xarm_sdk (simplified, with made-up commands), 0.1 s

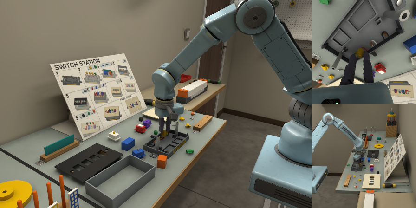R 511 219 54, 0 0 -100, 46 89 0, 18. Camera 125 903 437, 49 -80 -34, -84 -54 5
arm.set_servo_cartesian([510.6, 219.3, 53.6, 179.8, -0.1, 152.9])
arm.set_gripper_position(217)

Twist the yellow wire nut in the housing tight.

arm.set_servo_cartesian([506.0, 219.9, 53.5, 179.9, -0.2, 181.6])
